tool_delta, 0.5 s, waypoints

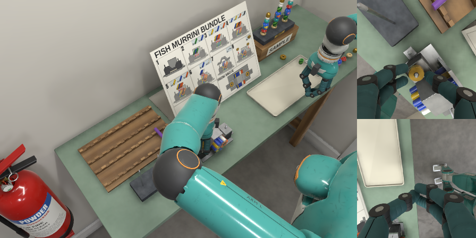R 416 760 637, 0 100 0, 62 0 -79, 0, tips 0 -3 145, 12 5 146, -12 5 146. L 74 860 500, 0 100 -1, 5 1 100, 25, tips 0 21 145, 12 -21 147, -12 -21 147. Base. Camera 933, 0 82 57, 100 0 0

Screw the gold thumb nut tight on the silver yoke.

R501499500t500502500i500499499m500499500 L504502500499500445509t500509502i500500500m500500500 B500500500
